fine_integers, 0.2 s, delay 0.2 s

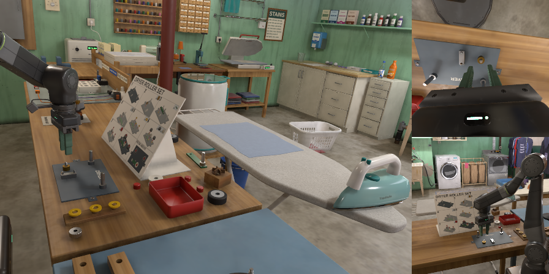R 341 205 80, -1 0 -100, -21 98 0, 33. Base. Camera 236 -830 501, 49 81 -34, 87 -49 9
34074,20457,8037,3295,-31179,-24,3265,0,0,0

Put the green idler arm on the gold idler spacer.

40260,19002,13932,-3376,-29216,-394,4365,-19,-10,0
